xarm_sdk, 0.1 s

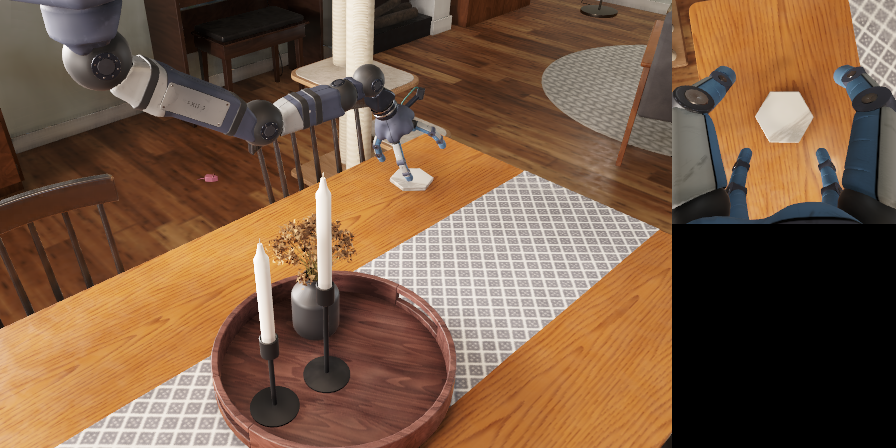R 384 564 840, 30 44 -84, 25 -89 -38, 141, tips 0 -78 147, 79 0 147, -1 79 147, -79 0 147. Base. Camera 759 -761 1576, -33 75 -57, 92 40 0
arm.set_servo_cartesian([384.4, 563.9, 840.3, -155.7, -22.2, 6.0])
arm.set_gripper_position(797)
arm.move_thumb(0.0, -77.5, 146.9)
arm.move_index(78.9, 0.4, 146.7)
arm.move_middle(-0.6, 79.2, 146.9)
arm.move_ring(-79.0, 0.5, 147.1)
base.move(0.0, 0.0, 0.0)

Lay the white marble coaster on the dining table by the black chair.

arm.set_servo_cartesian([380.4, 557.8, 874.2, -156.0, -22.0, 6.1])
arm.set_gripper_position(814)
arm.move_thumb(0.0, -80.5, 146.9)
arm.move_index(80.2, 0.4, 146.7)
arm.move_middle(-0.3, 80.4, 147.0)
arm.move_ring(-80.0, 0.0, 147.2)
base.move(-0.1, -0.1, 0.0)
